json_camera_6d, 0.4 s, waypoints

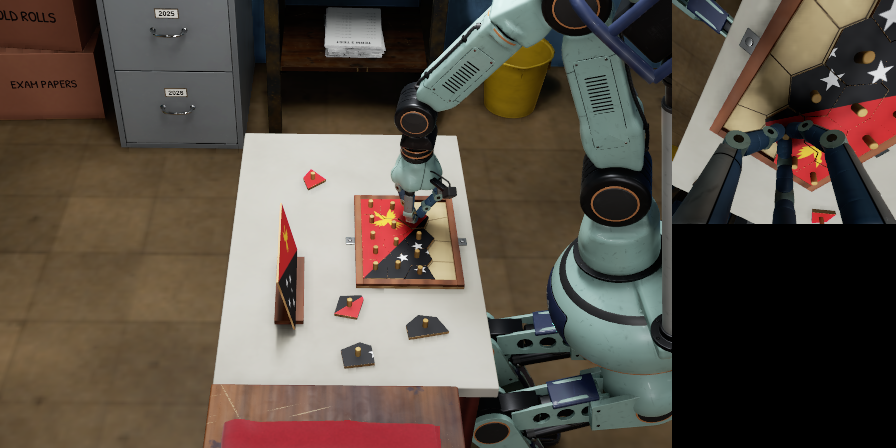R 155 -23 1775, 5 70 71, -99 14 -6, 4, tips 0 -7 146, 9 6 146, -9 6 146. Base. Camera 1178, 1 -75 -66
{"arm": {"position": [0.155, -0.023, 1.775], "rotation": [0.141, 0.698, -0.702, -0.989, 0.135, -0.064], "gripper": 0.004, "thumb": [0.000, -0.007, 0.146], "index": [0.009, 0.006, 0.146], "middle": [-0.009, 0.006, 0.146]}, "base": [0.000, 0.000, 0.000]}

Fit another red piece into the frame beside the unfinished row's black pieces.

{"arm": {"position": [0.154, -0.021, 1.776], "rotation": [0.141, 0.698, -0.702, -0.989, 0.135, -0.064], "gripper": 0.000, "thumb": [0.000, 0.004, 0.140], "index": [-0.007, -0.003, 0.135], "middle": [0.007, -0.001, 0.137]}, "base": [0.000, 0.000, 0.000]}
